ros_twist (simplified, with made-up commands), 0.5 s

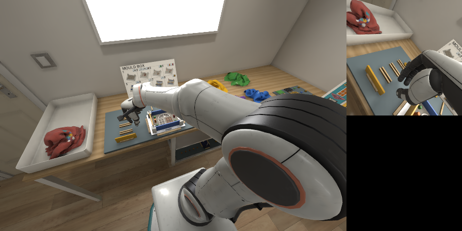R 514 191 132, 2 1 -100, 89 45 2, 18, tips 21 47 177, 34 86 178, 9 86 178, -14 57 94, -31 55 84. Base. Camera 15 130 669, 64 -23 -73, -34 -94 0

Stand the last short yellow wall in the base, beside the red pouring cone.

twist: {linear: {x: -0.030, y: 0.049, z: -0.002}, angular: {x: -0.03, y: 0.03, z: -0.50}}
gripper: {position: 0.018}
thumb: {thumb_x: 0.000, thumb_y: 0.000, thumb_z: 0.000}
index: {index_x: 0.000, index_y: 0.000, index_z: 0.000}
middle: {middle_x: 0.000, middle_y: 0.000, middle_z: 0.000}
ring: {ring_x: 0.000, ring_y: 0.000, ring_z: 0.000}
little: {little_x: 0.000, little_y: 0.000, little_z: 0.000}
cmd_vel: {linear: {x: 0.000, y: 0.000}, angular: {z: 0.000}}
